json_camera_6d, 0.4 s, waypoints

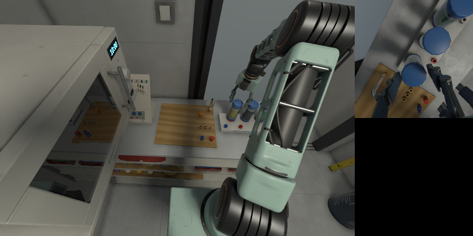R 338 -84 809, 0 61 79, 71 56 -43, 68. Base. Camera 761, 0 -61 -79
{"arm": {"position": [0.338, -0.084, 0.809], "rotation": [0.708, -0.557, 0.435, 0.707, 0.561, -0.431], "gripper": 0.068}, "base": [0.000, 0.000, 0.000]}

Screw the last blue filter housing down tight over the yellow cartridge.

{"arm": {"position": [0.338, -0.084, 0.809], "rotation": [0.710, -0.554, 0.434, 0.704, 0.563, -0.433], "gripper": 0.052}, "base": [0.000, 0.000, 0.000]}
